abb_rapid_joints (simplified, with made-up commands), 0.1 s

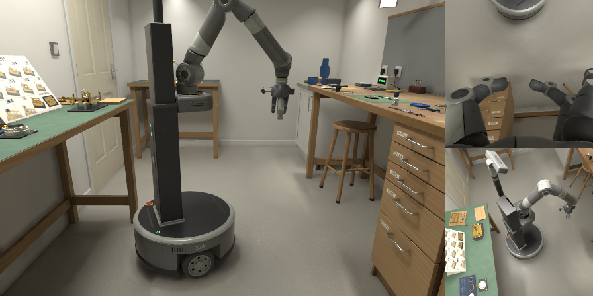R joints 43 24 15 117 -21 46 -94, 468 -236 836, 1 0 -100, 50 87 0, 40, tips 0 -33 158, 30 125 157, 0 31 160, -30 124 157. Torso joints 670. Base. Camera -353 -1505 1130, 35 89 -30, 93 -37 0
MoveAbsJ [42.9,24.5,14.8,117.2,-21.2,45.6,-94.2], v10, fine, tool0;
g_MoveTo 40.1;
Set_thumb [0.0,-32.9,158.0];
Set_index [30.3,124.8,156.7];
Set_middle [0.0,30.5,160.3];
Set_ring [-30.3,124.3,157.3];
Set_torso [669.8];
Set_base [0.0,0.0,0.0];

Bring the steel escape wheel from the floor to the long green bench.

MoveAbsJ [43.0,23.8,14.8,117.1,-21.0,46.4,-94.7], v200, fine, tool0;
g_MoveTo 39.9;
Set_thumb [0.0,-32.8,158.1];
Set_index [30.3,124.8,156.5];
Set_middle [0.0,30.6,160.2];
Set_torso [644.7];
